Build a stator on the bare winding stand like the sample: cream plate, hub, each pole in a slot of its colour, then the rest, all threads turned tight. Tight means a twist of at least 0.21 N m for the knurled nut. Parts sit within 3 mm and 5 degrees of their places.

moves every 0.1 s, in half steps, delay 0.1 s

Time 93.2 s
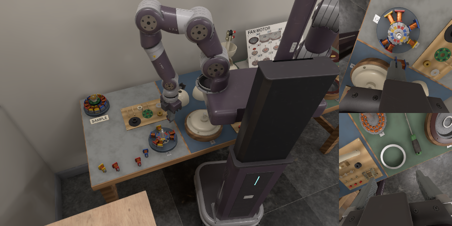C547 R672681490500600500600500508094e655560466 L502709434499600501432498574002e488583437

L503540409497478499500
L502548445497486499500
L500546475
L500528494
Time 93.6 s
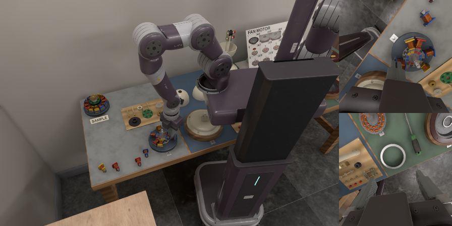C547 R672681490500600501600500508094e655560466 L502717418499600501423499564002e489590412

hold
hold
hold
L500514500
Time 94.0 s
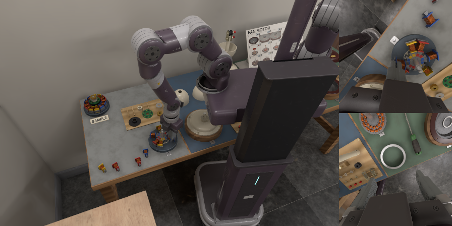C547 R672681490500600501600500508094e655560466 L502719417499600500423499564002e487594411

L500528500
L501530502
L501524502
L501514502
